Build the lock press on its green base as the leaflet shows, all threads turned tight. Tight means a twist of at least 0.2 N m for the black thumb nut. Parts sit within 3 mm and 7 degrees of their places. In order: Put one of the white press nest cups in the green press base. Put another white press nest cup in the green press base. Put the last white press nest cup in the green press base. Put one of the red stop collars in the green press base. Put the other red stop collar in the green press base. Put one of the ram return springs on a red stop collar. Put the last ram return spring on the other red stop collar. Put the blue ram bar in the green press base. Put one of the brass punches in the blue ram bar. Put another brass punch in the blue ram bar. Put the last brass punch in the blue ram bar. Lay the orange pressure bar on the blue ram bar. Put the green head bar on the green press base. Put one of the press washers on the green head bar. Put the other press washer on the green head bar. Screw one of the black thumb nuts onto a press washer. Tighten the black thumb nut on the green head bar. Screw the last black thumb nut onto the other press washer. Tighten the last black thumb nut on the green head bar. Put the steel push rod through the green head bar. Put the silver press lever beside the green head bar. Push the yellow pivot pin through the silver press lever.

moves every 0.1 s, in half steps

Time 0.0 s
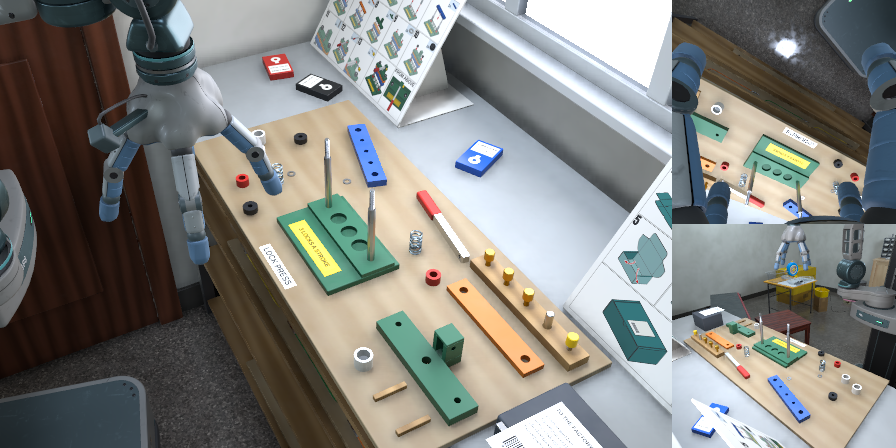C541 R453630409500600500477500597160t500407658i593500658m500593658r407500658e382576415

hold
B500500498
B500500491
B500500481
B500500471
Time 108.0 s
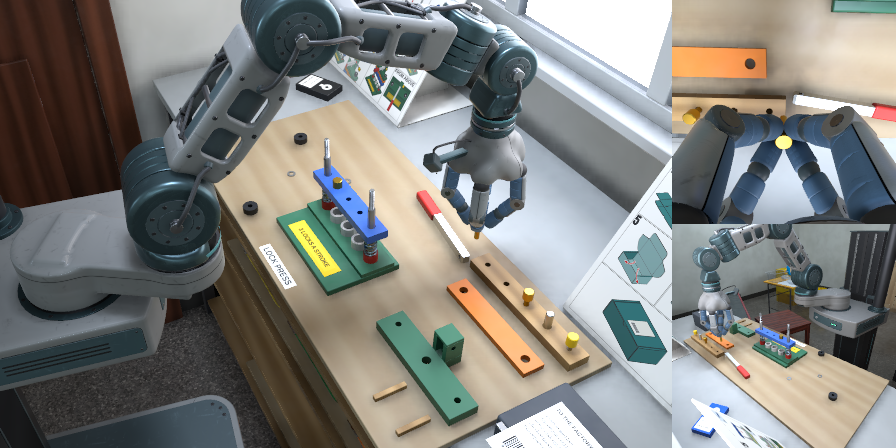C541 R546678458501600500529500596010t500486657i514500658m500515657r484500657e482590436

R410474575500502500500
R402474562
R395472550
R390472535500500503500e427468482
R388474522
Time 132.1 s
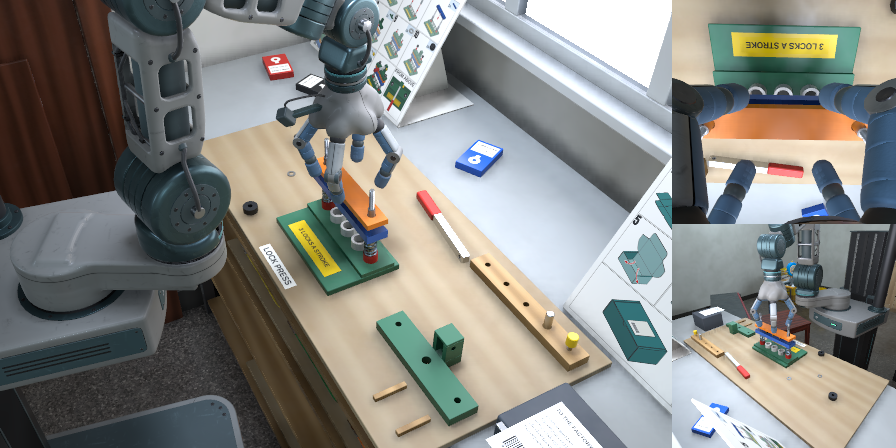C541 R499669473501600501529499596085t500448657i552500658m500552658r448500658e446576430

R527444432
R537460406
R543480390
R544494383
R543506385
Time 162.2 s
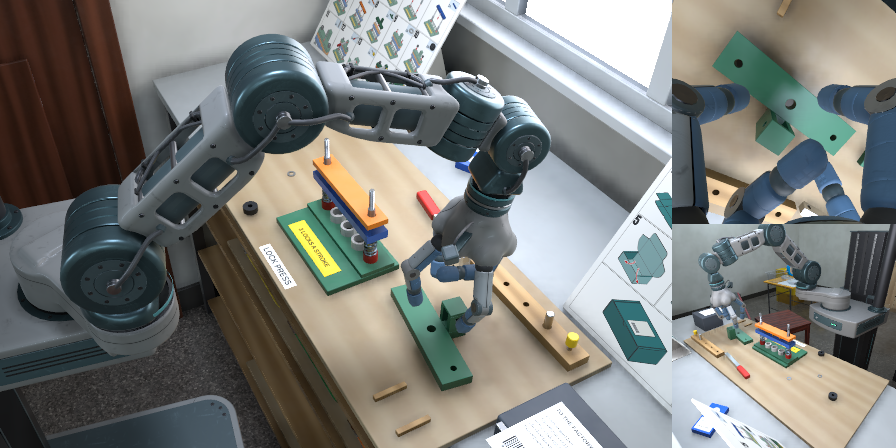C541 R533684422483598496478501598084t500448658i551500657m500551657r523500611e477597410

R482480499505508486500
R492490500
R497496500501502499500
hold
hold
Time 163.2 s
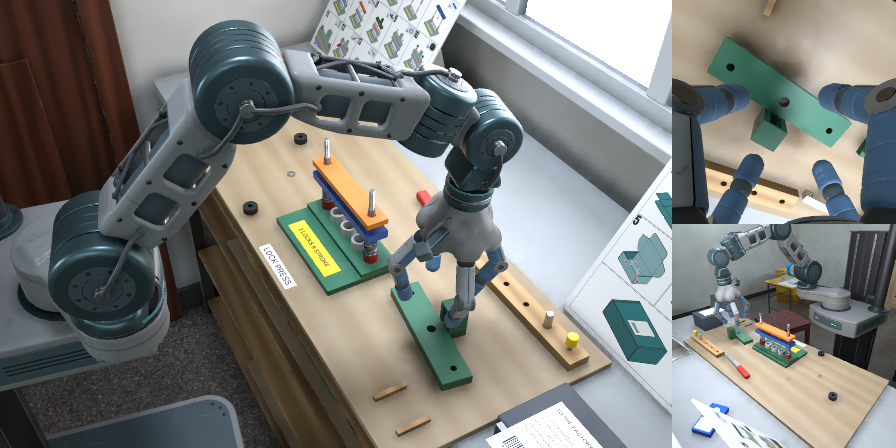C541 R531683422490600499487500599085t500448658i552500657m500552658r455500657e471593407

R496508499500516497500
R497510500500516497500r497500500
R496510499500520497500
R496512499500524497500
R496512499501524496500
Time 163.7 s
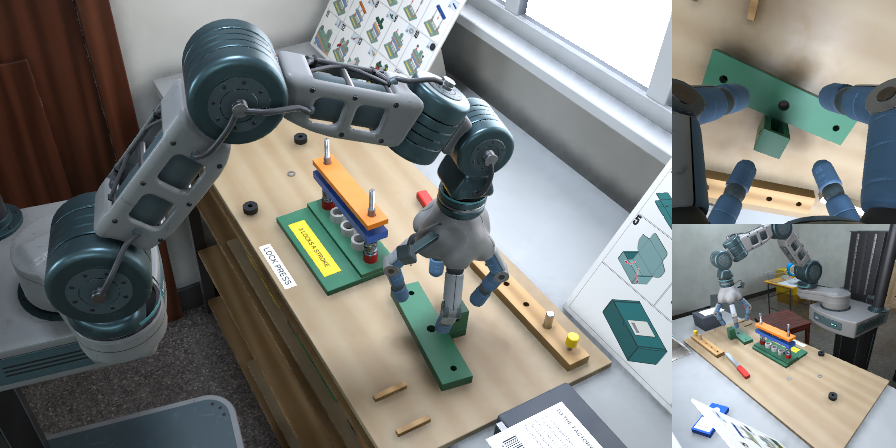C541 R530685421493600500504500600085t500448658i552500657m500552658r448500657e470592406

R494514497500524494500
R494514497498526496500
R496512499500524497500
R496512499500522497500
R494510497500520497500
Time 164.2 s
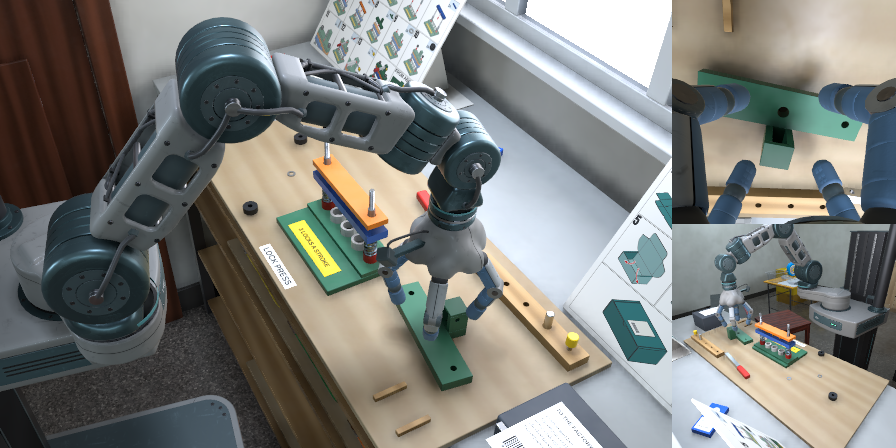C541 R529689421496600501526500597085t500448658i552500657m500552658r448500657e468591405

R496508499498518496500
R497508500500516497500
R497508500500514497500
R496508499499514499500
R497506500499512499500
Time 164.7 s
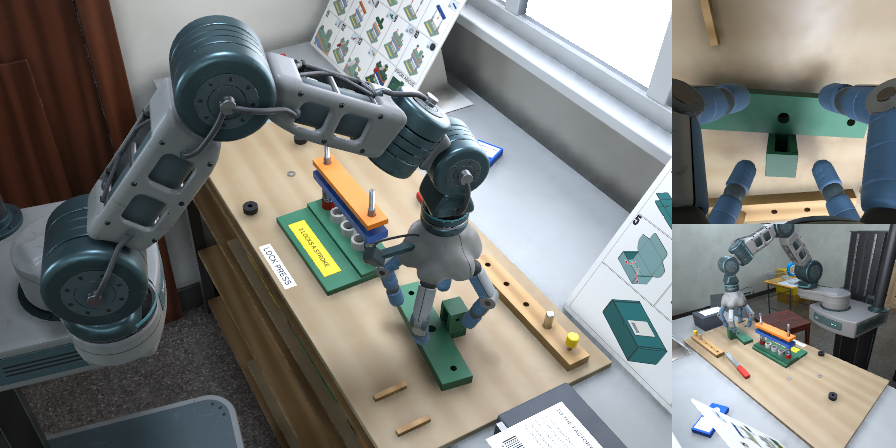C541 R528691421499600500540500592085t500448658i552500657m500552658r448500657e467590405

R497504500499508499500
R499504499500506500500
R499502499500506500500
R500502500
hold
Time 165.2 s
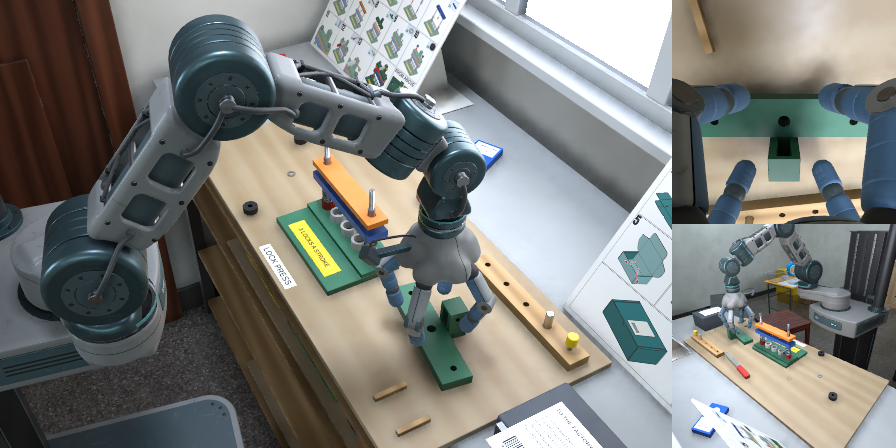C541 R527692420500600500545500589085t500448658i552500657m500552658r448500657e467590406

hold
hold
R500512500
R500526500
R500538500
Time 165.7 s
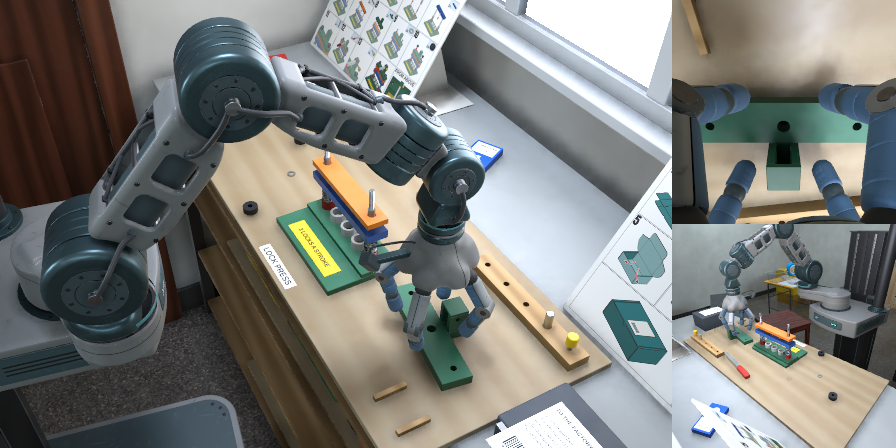C541 R527695421499600500545500589085t500448658i552500657m500552658r448500657e468591406

R500540500e511520499
R499536499
R499526499
R500514500
hold
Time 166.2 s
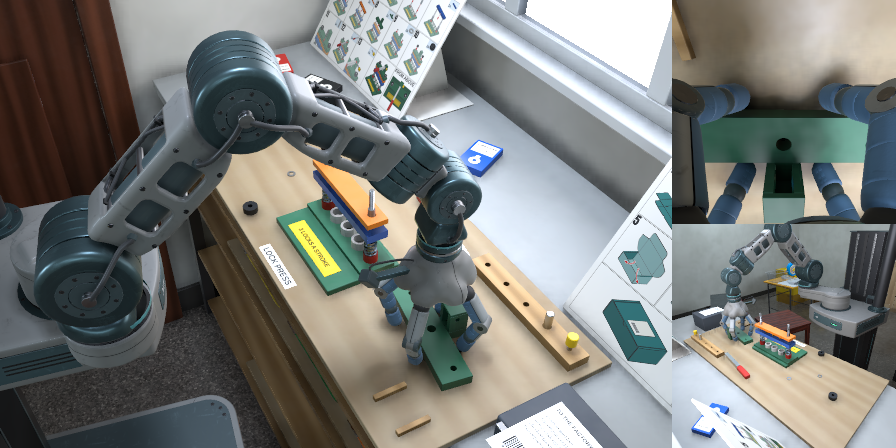C541 R527702421500600500545500589084t500448658i552500657m500552658r448500657e471595406

hold
Rt500505499i495500500m500495499r505500500
Rt500505500m500495500
Rt500505500i495500500m500495500r505500500
Rt500505500i495500500m500495500r505500500
Rt500505500i495500500m500495500r505500500
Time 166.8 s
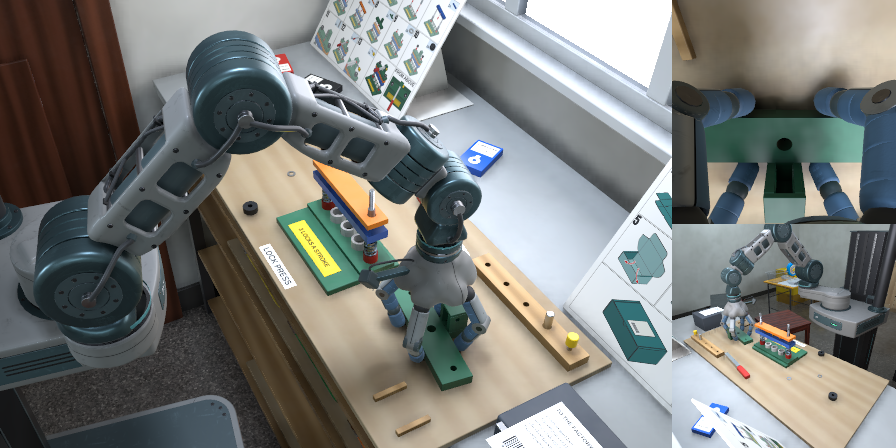C541 R527702420500600500545500589074t500455658i547500657m500547658r453500657e471595406

Rt500505500i495500500m500495500r505500500
Rt500499500i495500500m500495500r501500500
Rt500501500i499500500m500498500r502500500
Rt500510497i487500496m500485496r515500496
Rt500520494i474500491m500472491r528500491
R500500500t500525491i465500485m500464485r536500485
R500492500t500523492r535500486
R500484500i467500487
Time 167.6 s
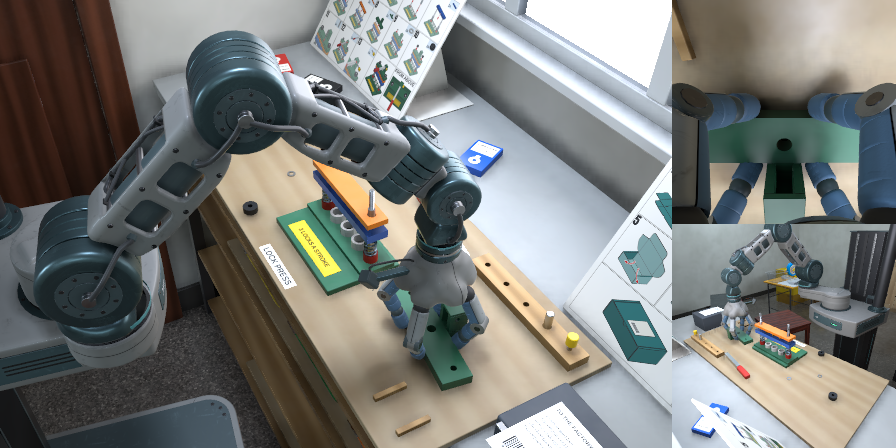C541 R527702420500600500545500589063t500460657i541500657m500542657r458500657e470595406

R501478501
R500480500
R500484500
hold
hold
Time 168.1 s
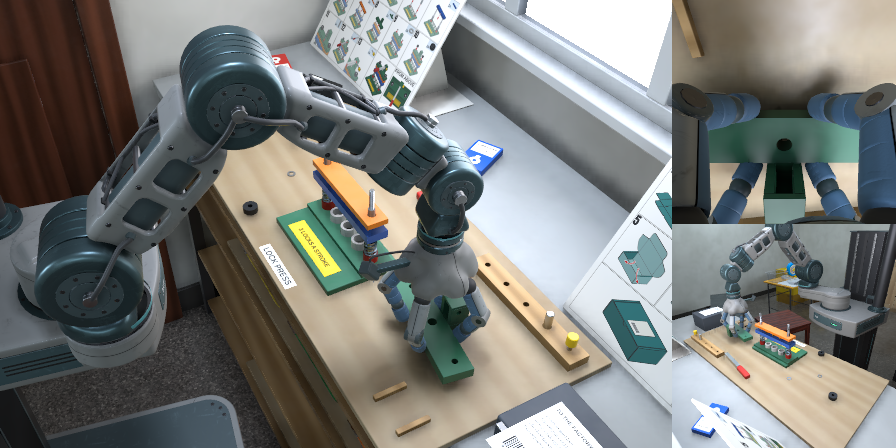C541 R527698420500600500545500589063t500460657i540500657m500542657r458500657e469593406

hold
R500482500
R500460500
R500430500
R499406501
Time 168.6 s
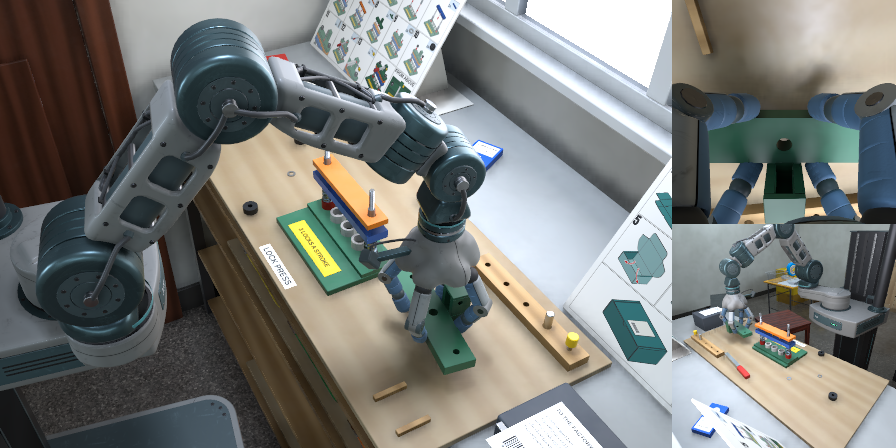C541 R527691420499600500545500589063t500460657i540500657m500542657r458500657e466591405

R499388504
R496382510
R484388529500498500500
R471402552500496500500
R457428577500492500500
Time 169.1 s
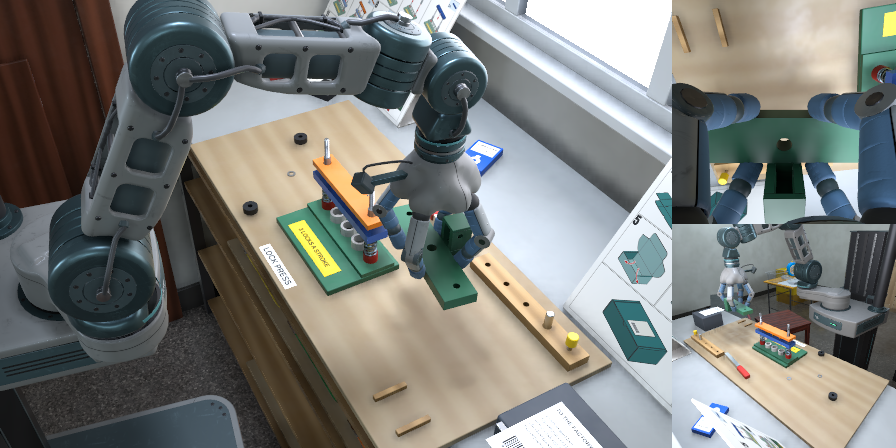C541 R524663426500600500544500590063t500460657i540500657m500542657r458500657e457582406

R448452593500492500500
R442470602500492500500
R441478606500490500500e480496525
R441480606501490501500
R441482603501490501500
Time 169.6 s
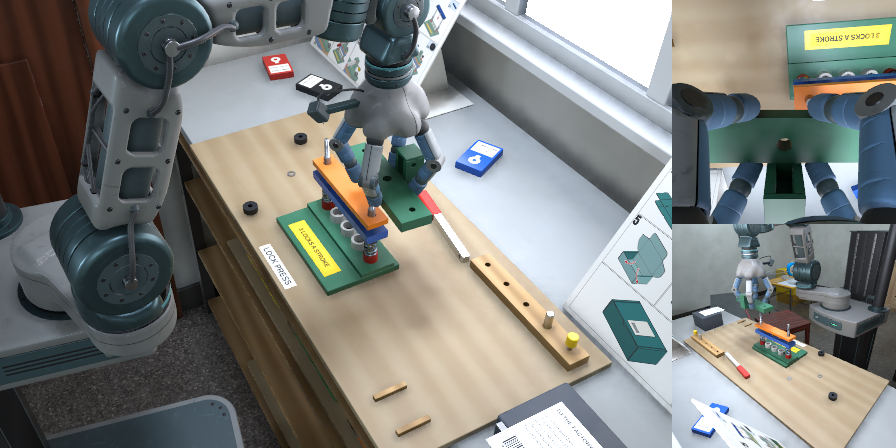C541 R510655452500600500537500593063t500460657i540500657m500542657r458500657e450580412

R444482600501490501500
R446488594501492501500
R459510568
R478534539501496499500
R491540516
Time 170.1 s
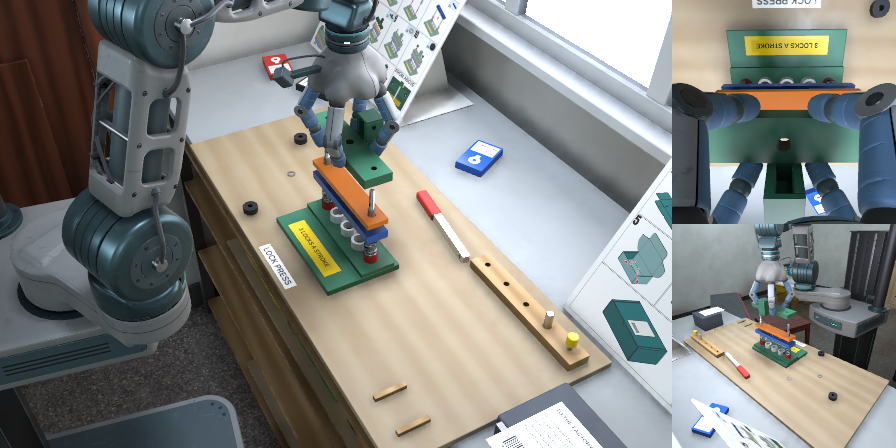C541 R498656472500600500531500595063t500460657i540500657m500542657r458500657e450579420

R497528503
R499514499
hold
hold
hold
R501500499
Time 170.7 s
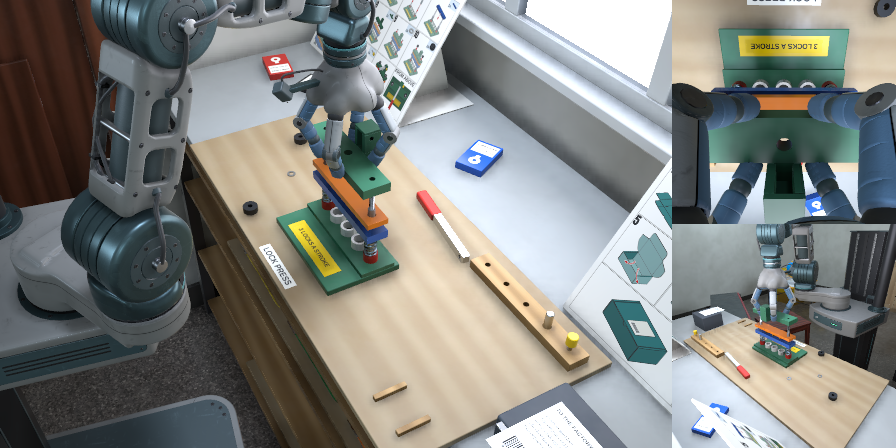C541 R498661473500600501531499595063t500460657i540500657m500542657r458500657e450580420

R500504500
R500508500
R500510500
R500510500
R500508500
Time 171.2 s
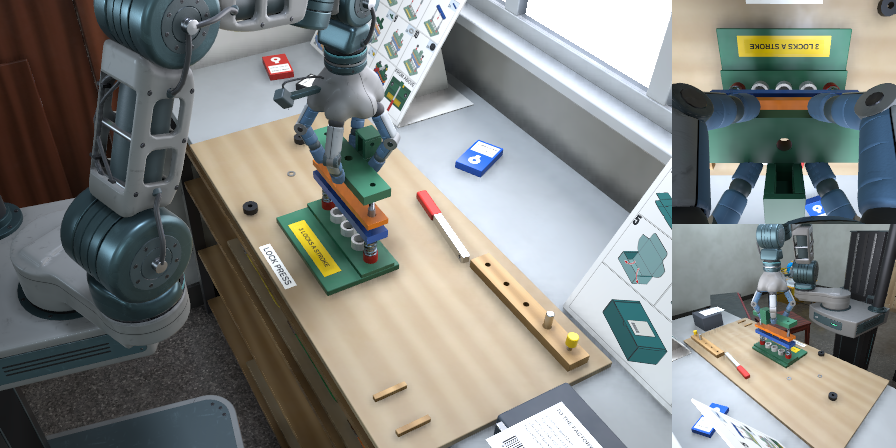C541 R498664473500600501531499595063t500460657i540500657m500542657r458500657e450580421

R500508500
R500508500
R500508500
R500508500i468499486m499466485r534499485
R500510500i468499486m499466485r534499485
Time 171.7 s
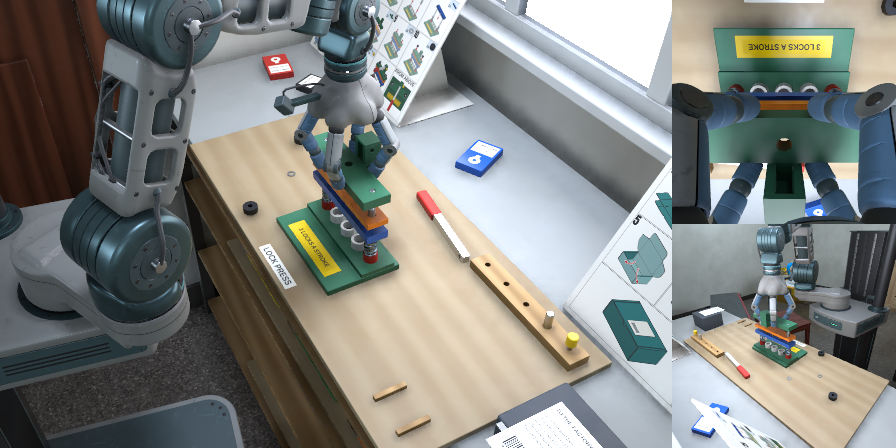C541 R498667473500600501531499595063t500460657i540500657m500542657r458500657e451580421

R500510500i468499487m499466486r534499486
R500510500i468499487m499466486r534499486
R500510500i468499487m499466486r534499486
R500508500i468499487m499466486r534499486
R500508500i468499487m499466486r534499486
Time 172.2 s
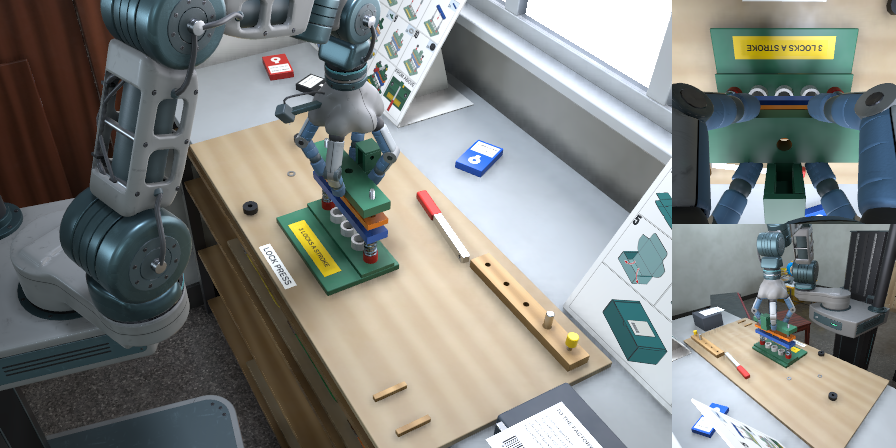C541 R498670473500600501531499595063t500460657i540500657m500542657r458500657e452581422

Ri468499487m499466486r534499486
R500502500i468499487m499466486r534499486
Ri468499487m499466486r534499486
Ri468499487m498466486r534499486
Ri468499487m498466486r534499486
R500498500t500518494i476499492m499471489r529499489
Rt500512498i483499497m499476494r518499497
Rt500492504i521499506m499503504r481499506
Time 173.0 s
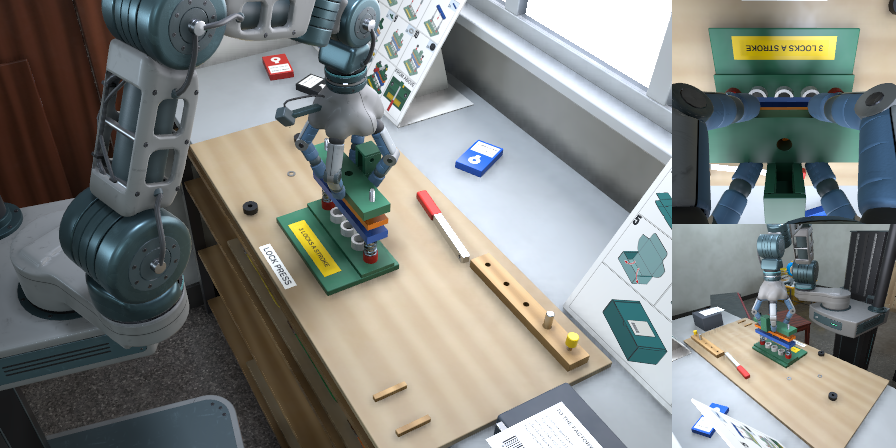C541 R498671473500600501531499595064t500459657i541500657m500542657r458500657e452581422

Rt500466505i563500495m500528505r446500499
Rt500452501i577500483m500548500r428500486
Rt500460497i555500482m500544497r442500481
Rt500480495r470500484
Rt500492497i512500490m500512496r486500490
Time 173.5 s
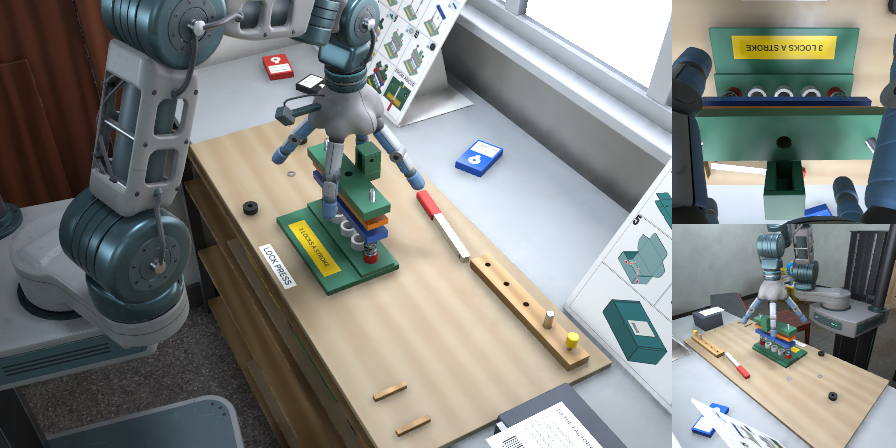C541 R498670473501600501531499595160t500409659i615500646m500589659r386500647e452581422

Ri509500492m500505498r490500492
Rt500505499i507500494m500496499
R500494500t500512500m500489500
R499486501t500512500m500488500r498500498
R499480501500502500500t500511500m500489500
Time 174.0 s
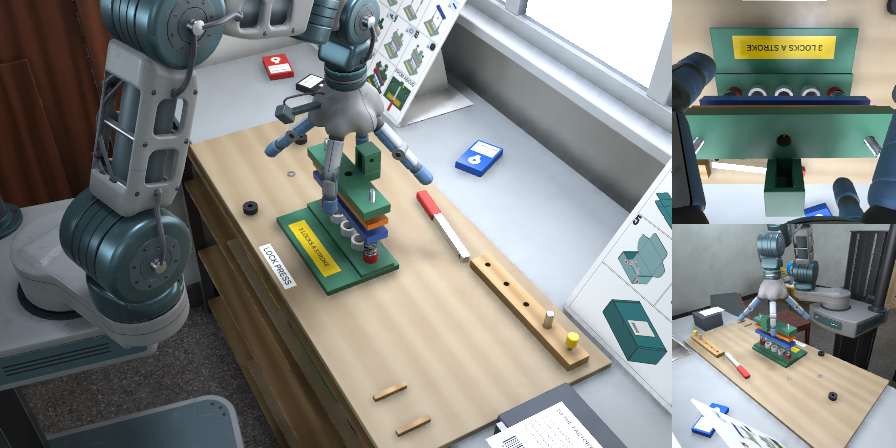C541 R498669473501600501531499595146t500418658i624500638m500583658r377500639e451581422

R500480503t500511500m500489500
R502482504t500511500m500489500
R500482508499502501500t500511500m500489500
R499484510t500511500m500490500
R499484513500502500500t500511500m500490500
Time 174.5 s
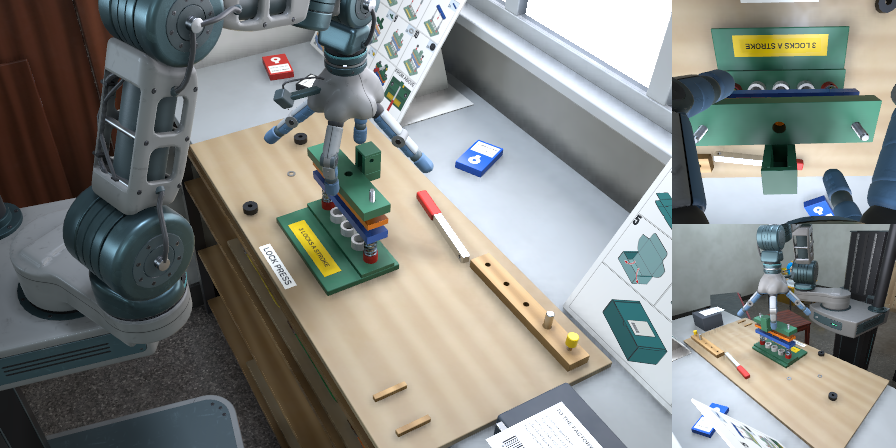C541 R498664474500600500532500595113t500435658i624500638m500567658r376500638e451580422

R501486514500504500500t500511500m500489500
R501488514500504500500t500511500m500489500
R501492517500504500500t500512500m500489500
R501492517500504500500t500512500m500488500
R501494517500506500500t500512500m500488500
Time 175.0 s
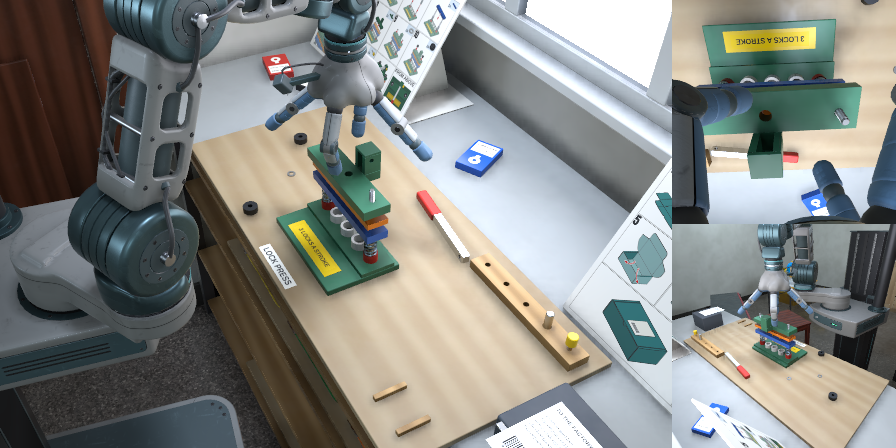C541 R498661478500600500536500593079t500453658i624500638m500551658r376500638e452580425

R501496517t500513500m500487500
R499496518500504500500t500513499m500487499
R499496518500504500500t500513499m500486499
R499496518500506500500t500513500m500487500
R499496518t500511500m500488500
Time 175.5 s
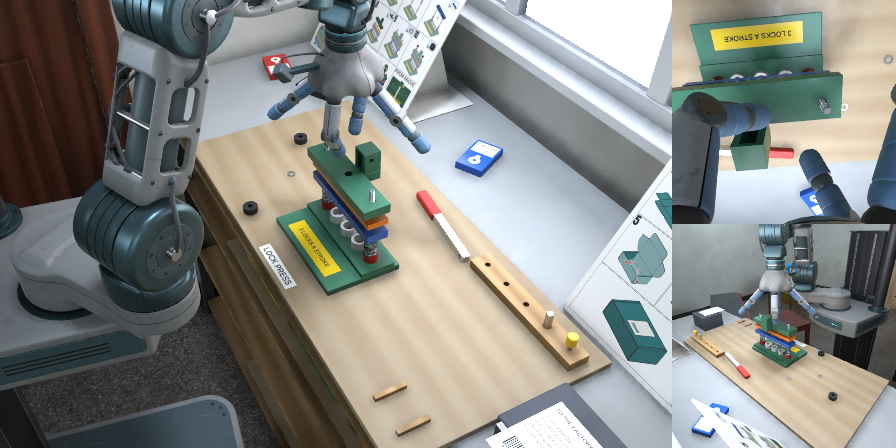C541 R498660483500600500540500592039t500474657i624500638m500532658r376500638e453581428

R499496518500504500500t500511500m500488500
R501496517500506500500t500505500m500488500
R501496517t500504500m500494500
R499496518500504500500m500495500
R499496518500504500500t500504498i499500501m500495497r501500500
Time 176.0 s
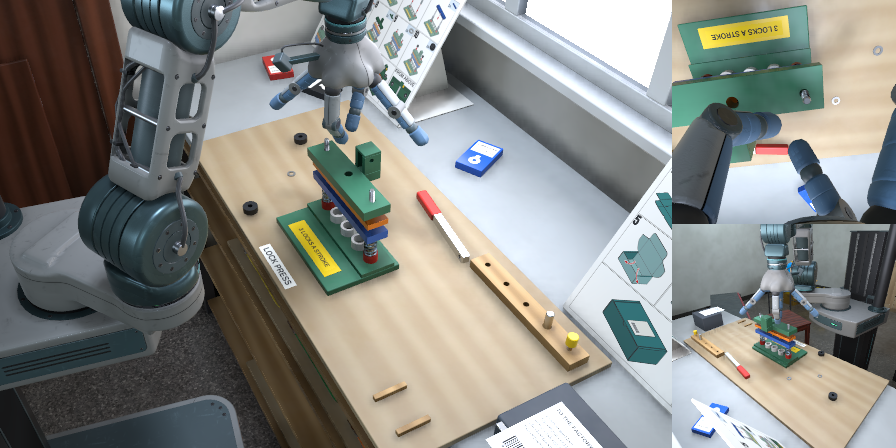C541 R498659488500600500543500590015t500484657i624500638m500519658r376500638e455582431

R501496520500506500500t500501500i500500499m500499500r500500499
R502496518t500499500i500500499m500499500
R501496517500504500500i501500499r499500499
R498496517500504500500r501500501e503512508
R499496518500506500500i500500501e505510513
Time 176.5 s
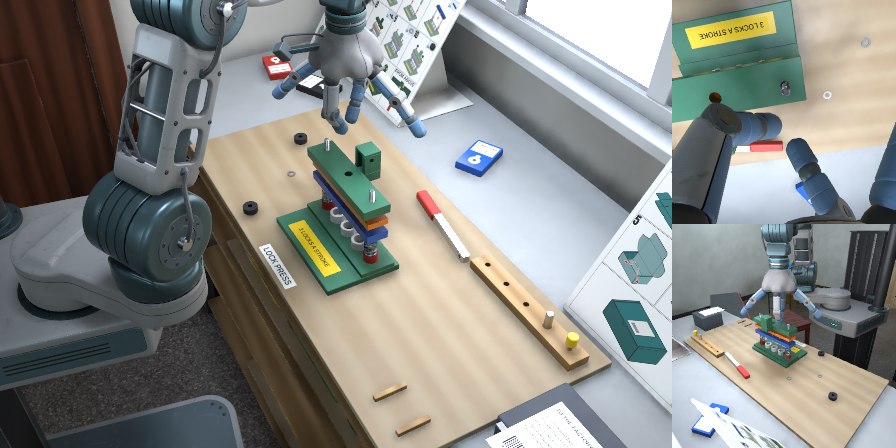C541 R498658492500600500547500588013t500484657i625500637m500516657r376500638e456583434

R501496517r500500501
R501496520500504500500
R499496518500504500500
R499496518500506500500
R499498518
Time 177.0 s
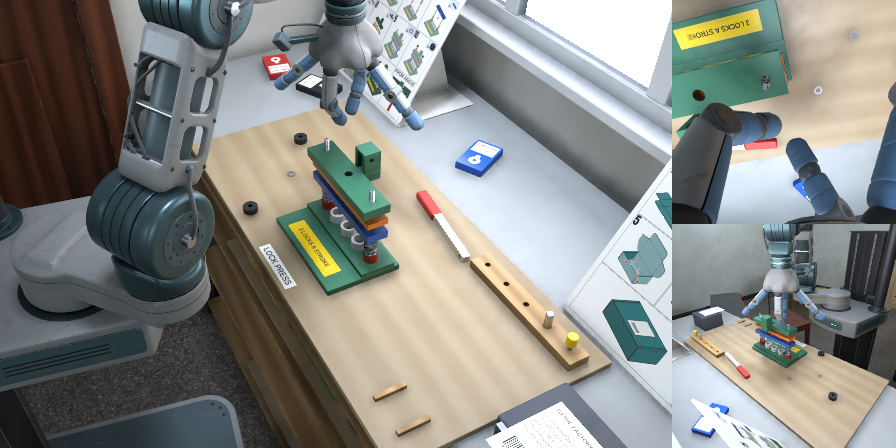C541 R498657497500600500551500586013t500484657i624500638m500516657r376500638e457584438

R501498517500504500500
R501496517500506500500
R501498520500506500500
R501500520500504500500
R499500518500504500500
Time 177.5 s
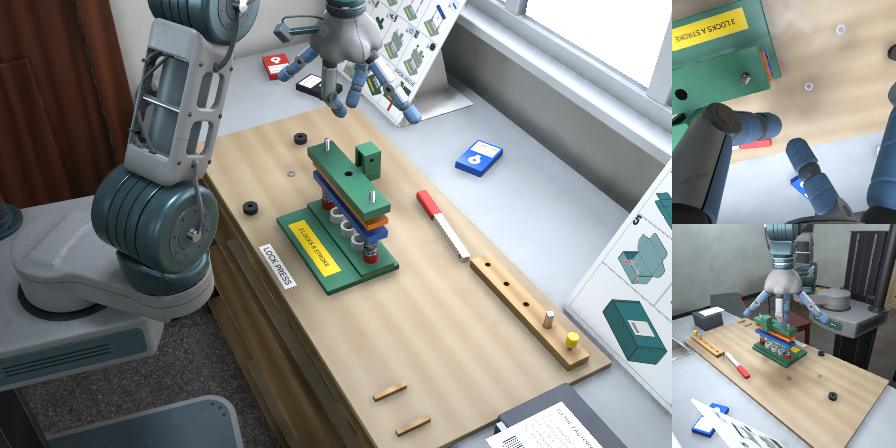C541 R498657502500600500555500584013t500484657i624500638m500516657r376500638e459585442

R501500517500504500500
R499502518501504499500
R499504518501506499500
R499506518500506500500
R501508517
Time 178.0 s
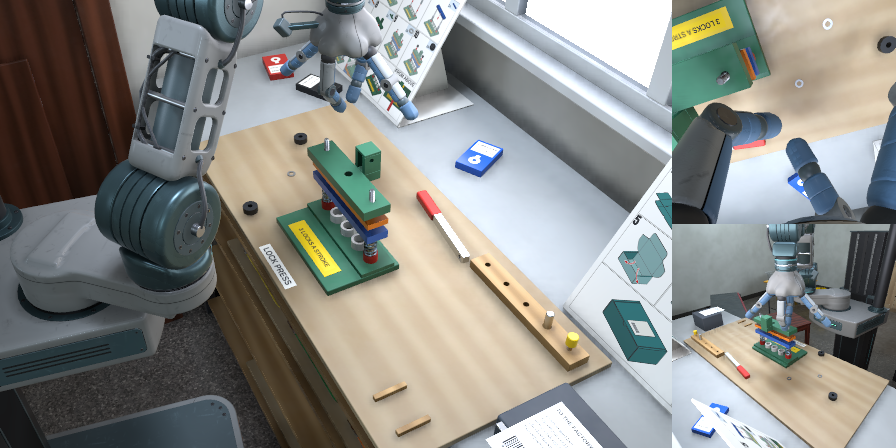C541 R498657507500600500559500581013t500484657i624500638m500516657r376500638e460586446

R501510517500504500500
R501512517
R501520520500506500500
R501544523500506500500
R498566523500506500500
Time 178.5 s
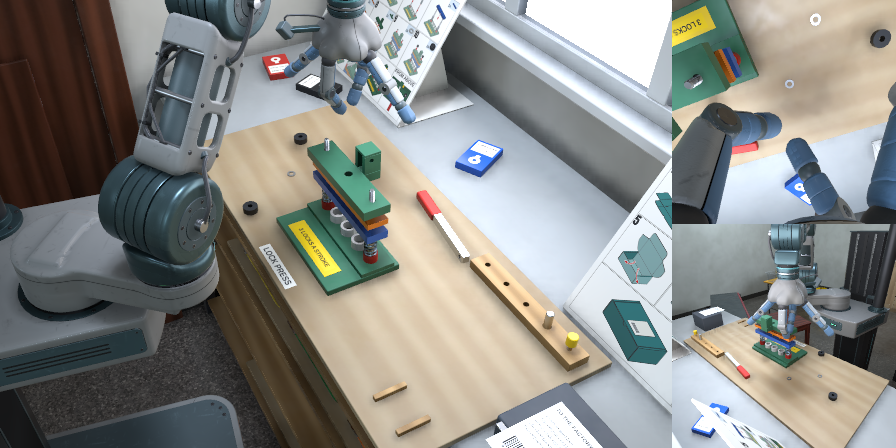C541 R498663512500600500562500579013t500484657i624500638m500516657r376500638e461588451

R498584514
R500592506e511526515
R501596499e510532509
R500594497
R500582500
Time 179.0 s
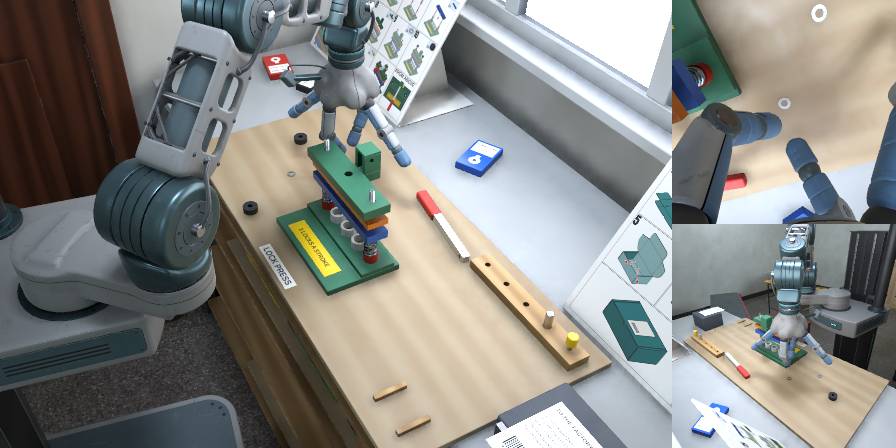C541 R498687514500600499563501578013t500484657i624500638m500516657r376500638e464596456

R500568500
R499548499
R499530499
R500514500
hold
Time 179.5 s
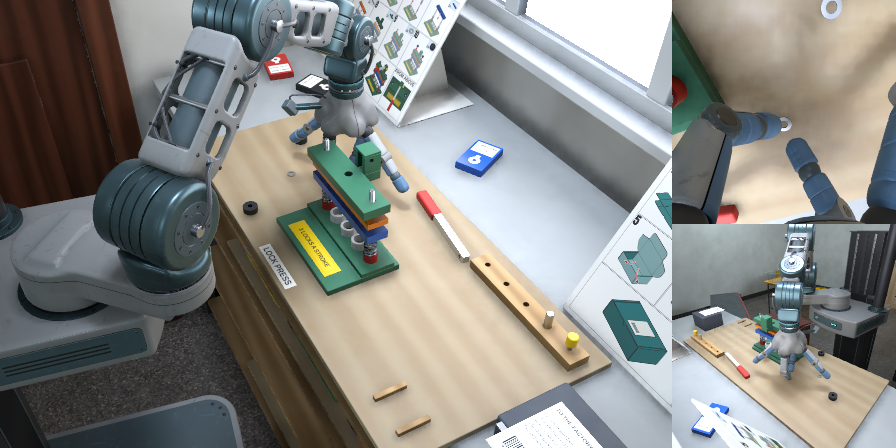C541 R498698514500600500563500578013t500484657i624500638m500516657r376500638e466599459

R500500500
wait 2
R500502500
R500506500
R501510501
R501512501
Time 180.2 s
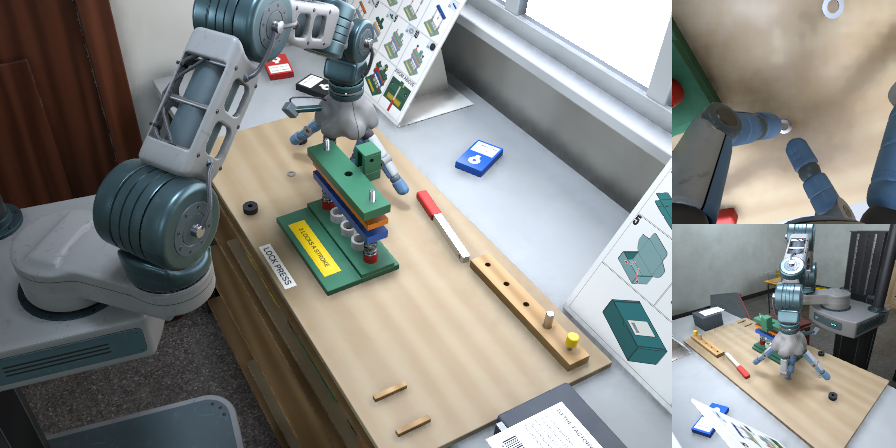C541 R498700514500600500563500578013t500484657i624500638m500516657r376500638e466600459

R500512500
R500512500
R500510500
R500508500
R500508500
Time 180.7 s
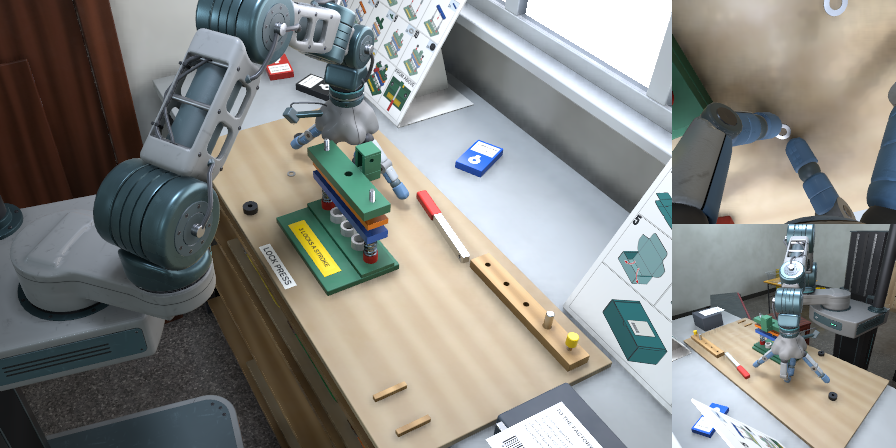C541 R498702514500600500563500578013t500484657i624500638m500516657r376500638e467601460

hold
R500500500
Rt500503499i499500501m500495498r501500501
Rt500504498i495500505m500493497r505500504
Rt500504498i493500506r507500506
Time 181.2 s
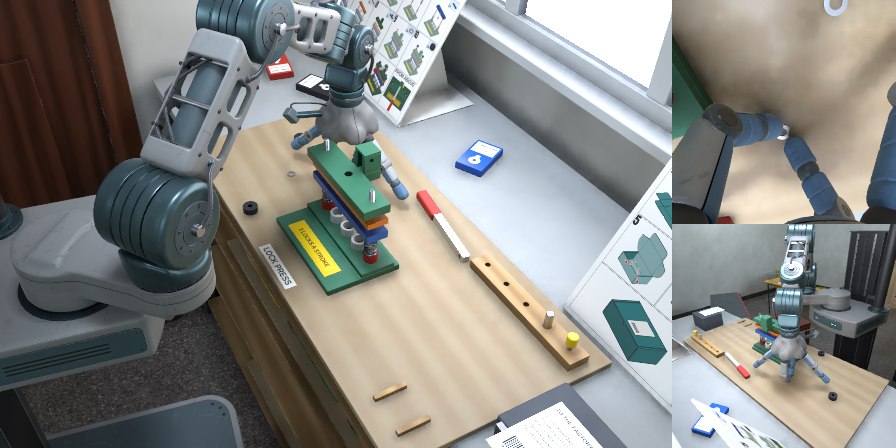C541 R498702514500600500563500578007t500486656i622500640m500512656r378500640e467601460

Ri493500506m500496498r507500506
Ri493500505r507500505
Rt500500502i506500494m500501503r494500494
hold
R499500499t500501502i508500493m500501503
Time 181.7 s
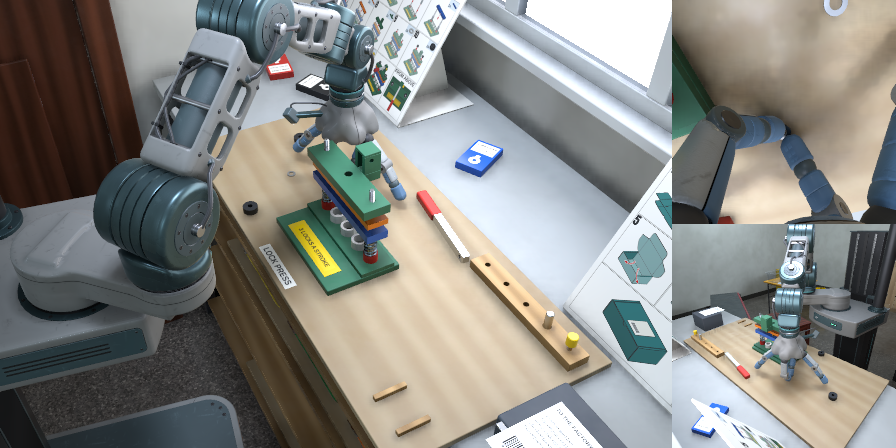C541 R498702514500600500563500578003t500488657i620500641m500510656r380500641e467601460

Rt500503501m500497501r496500497
Rt500504500m500496500
Rt500505500m500495500
Rt500504498i500500501m500493497r501500501
R499504499t500512493i497500503m500480488r503500503
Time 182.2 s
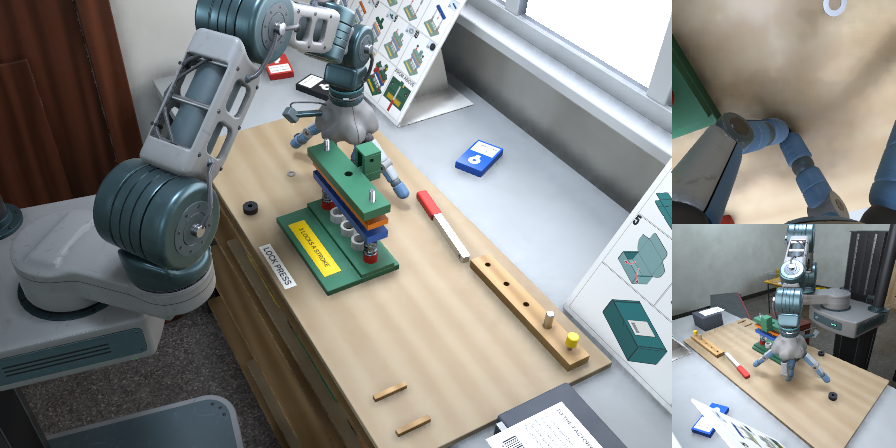C541 R498702514500600500563500578000t500492658i624500638m500508658r376500638e467601460

Rt500520486i493500506m500469477r507500506
Rt500522485m500467474
Ri493500505r507500506
Ri493500505r507500505
Ri493500505r507500505
